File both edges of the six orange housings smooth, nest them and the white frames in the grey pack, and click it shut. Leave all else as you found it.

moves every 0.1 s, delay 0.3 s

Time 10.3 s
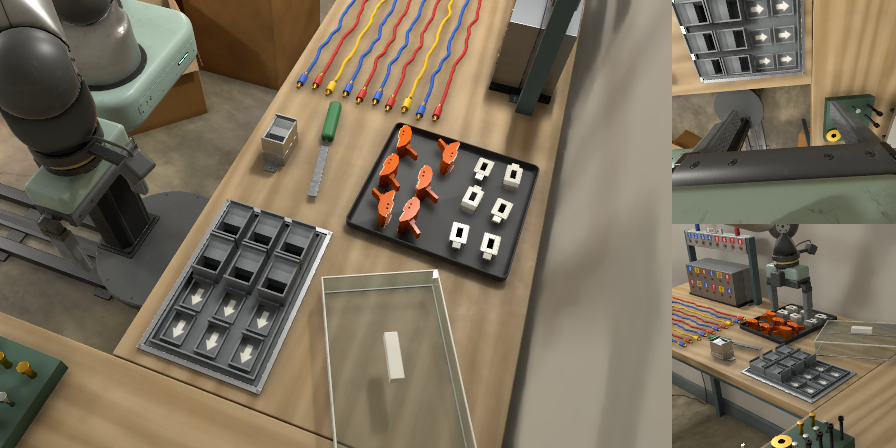C555 R434640347500600500465500406110e399561428

hold
R500497500
R500490500e500491500
R500483500e500482500
R500481500e500479500
R500484500e500482499
R500490500e500489500
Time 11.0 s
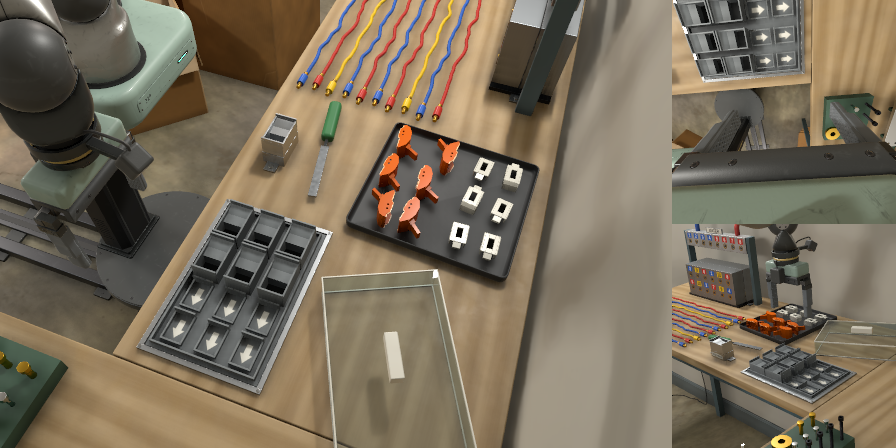C555 R434637347500600500465500406110e399560428

hold
hold
hold
hold
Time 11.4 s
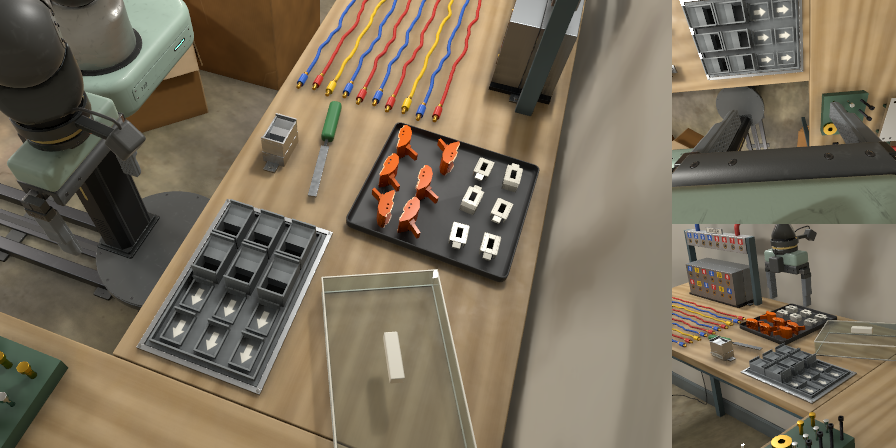C555 R434631347500600500465500406110e399552428

R501500500500501500460
R505503503500505501460
R511507506500510502463
R520512510500518502500
R527517514500526503500
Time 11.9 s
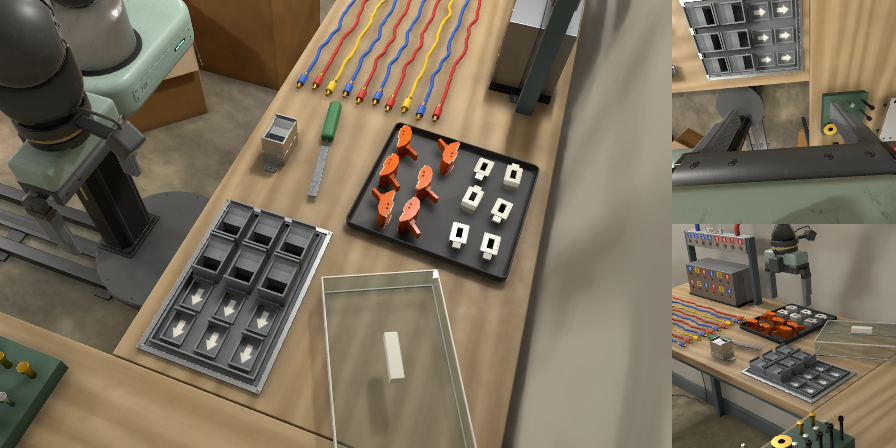C555 R434631347500600500465500406105e399552428

R534522518500533505500
R540525521500538506500
R542526522499540506500
R543526522498541506500
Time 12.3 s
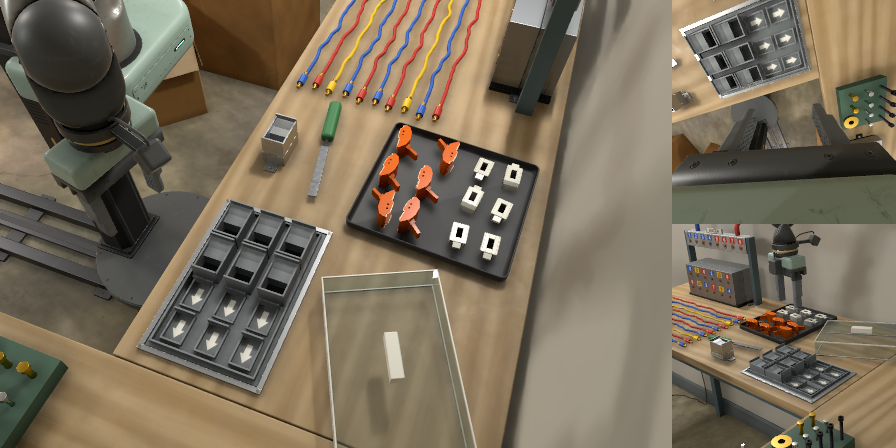C555 R442636351496600501441498419068e404553428

R543526522497542507500
R543527522496541507500
R543527523495541507500
R543526523494541508500
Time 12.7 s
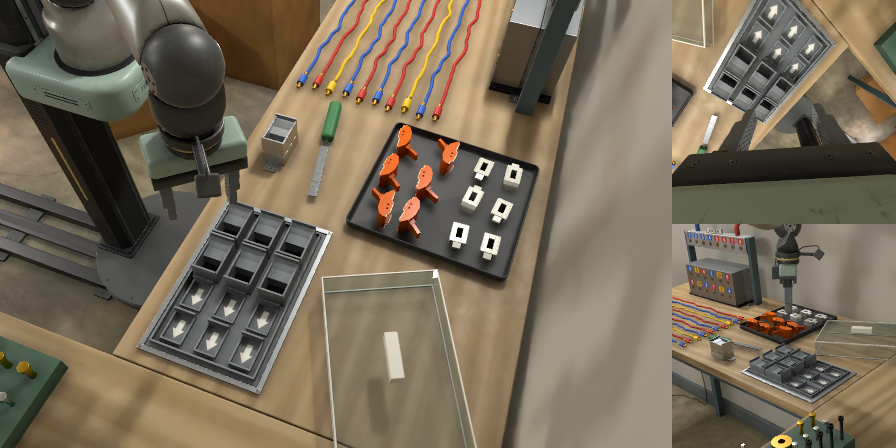C555 R460647361488599504406490467068e418557428

R542526522494541508500
R542526522493540508500
R543526522492540508500
R543527523491540509500
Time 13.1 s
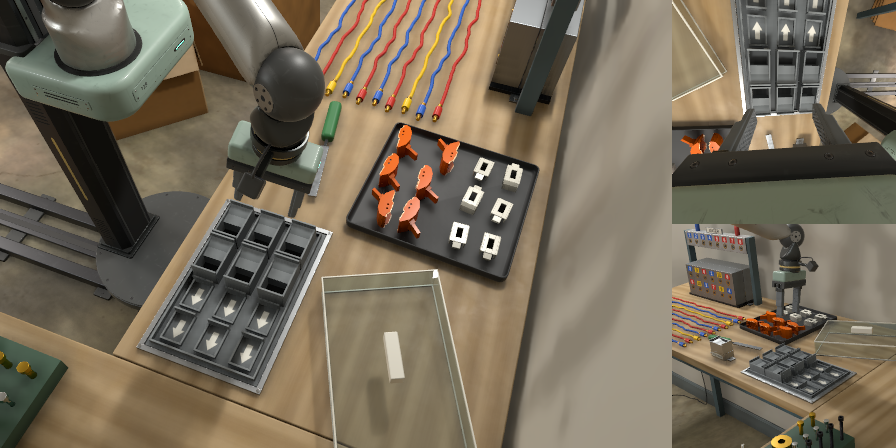C555 R479659372480598506407479529068e436566430

R543527523490540510500e536540507
R543526522489539510500
R542526521488538509500
R540526522488537509500
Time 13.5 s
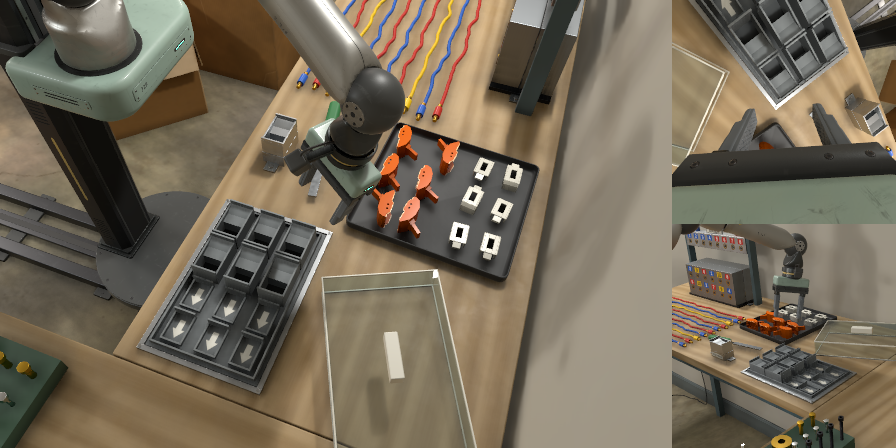C555 R501673383470595510452476584068e458586434

R535522519490532508500
R529518514491526507500
R520512510493519505500
R513508507496512503500
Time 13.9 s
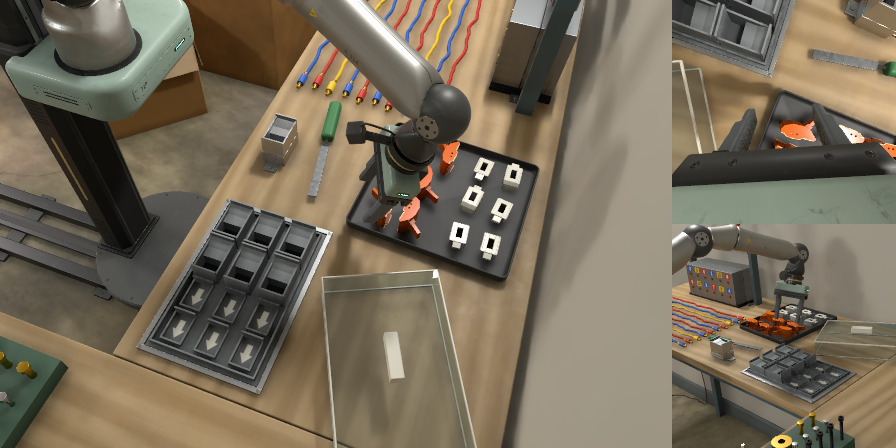C555 R517683392464592512502488599068e468603436

R506503503498506501500
hold
R501499500
hold
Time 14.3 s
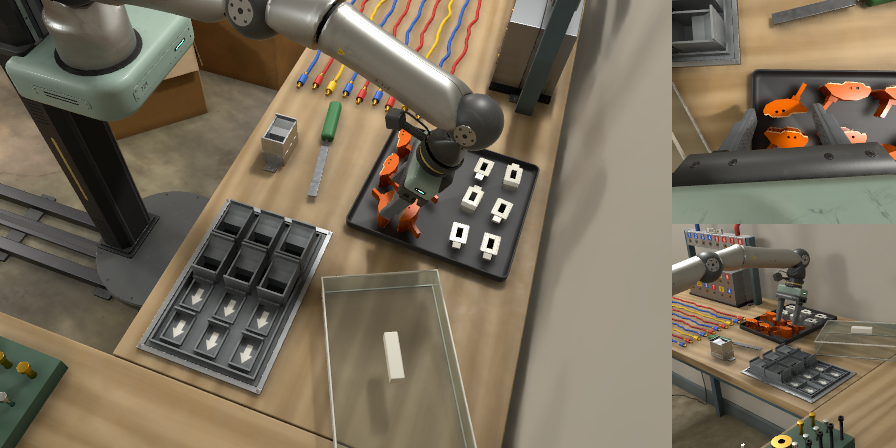C555 R526688397460591514532500595068e472624434

hold
R499509500
R499519500
R500523500
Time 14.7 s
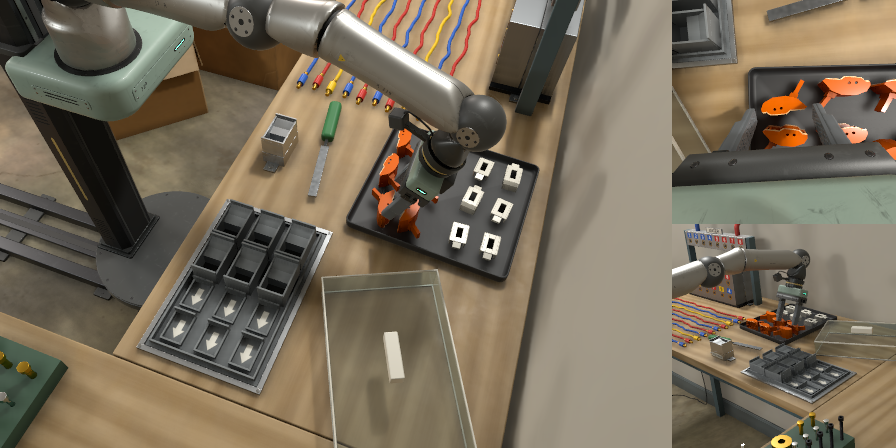C555 R527689397460591514534500594068e472626434

R500519500
R500511500
hold
hold
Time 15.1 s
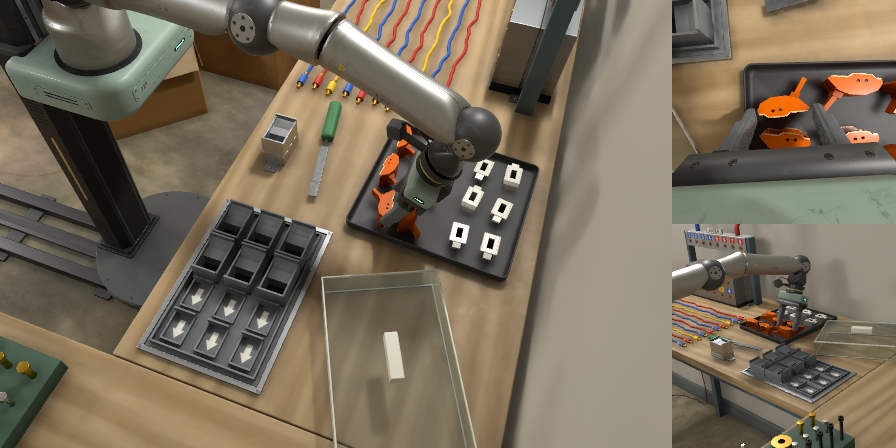C555 R527697397460591514534500594068e472630434

hold
R500500500500500500489
hold
hold
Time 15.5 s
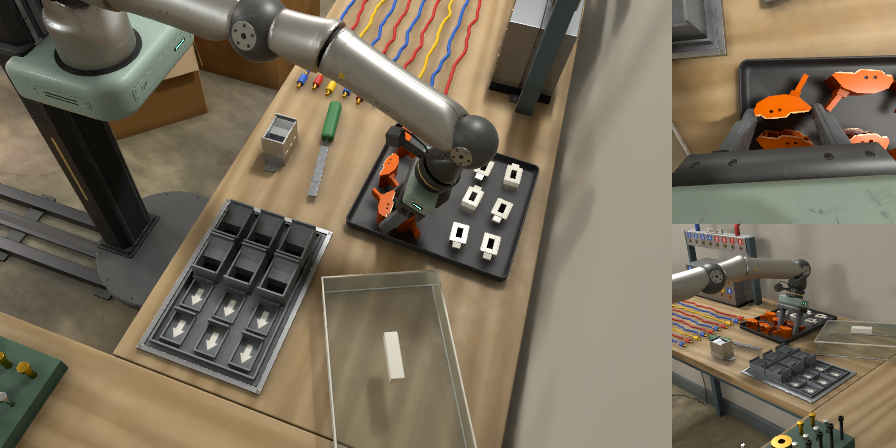C555 R527698397460591514534500594068e472631434

hold
R500495499
R500486499
R498478502503495500500
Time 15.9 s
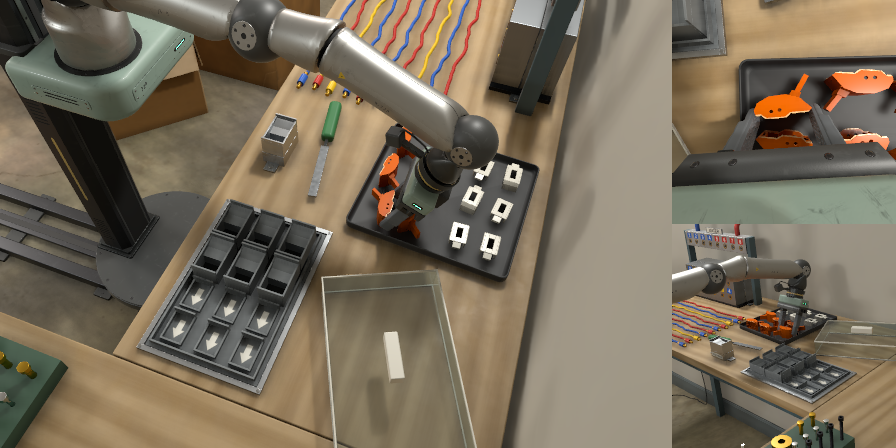C555 R527698397460591514534500594061e472631434

R494475506507488500500
R490479510512479500500
R485486514517470500500
R483492516521465500500
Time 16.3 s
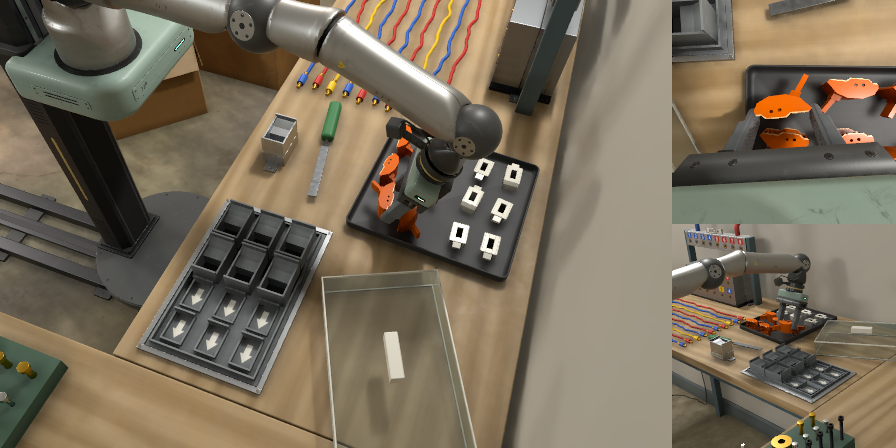C555 R525690398459590515525495597061e472623435

R482493517523463500500
R482494517524463499500
R482493517526464499500
R482493517527465498500
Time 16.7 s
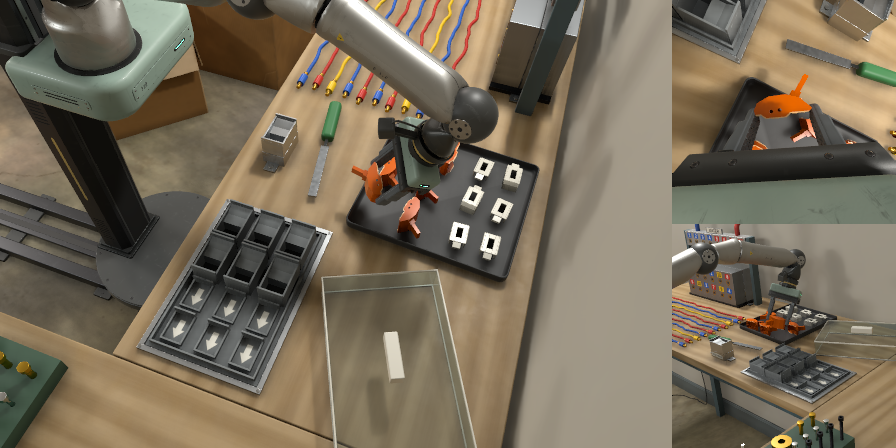C555 R519686404452586518483470594061e472615438

R482493517527466498500
R482492517528466497500
R483493517530467497500
R483493516530469497500
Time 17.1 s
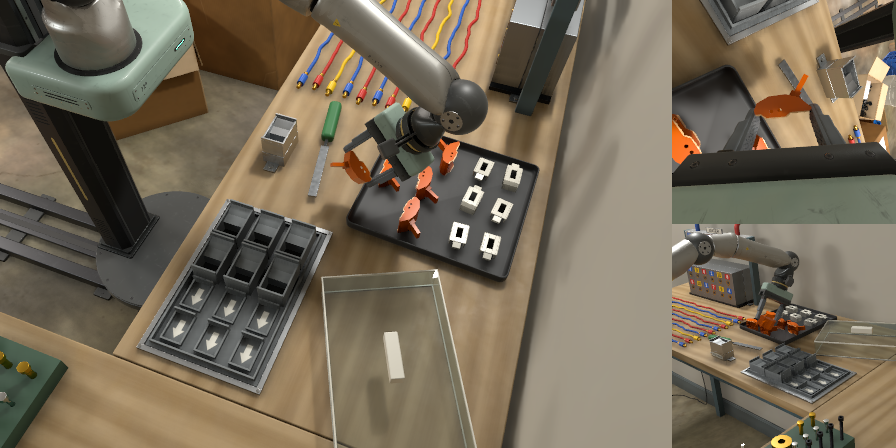C555 R511683411442579522439441553061e471606440

R483493516531470497500
R482493517532470496500
R482493517533471495500e491490490
R483493517534472495500e490492489
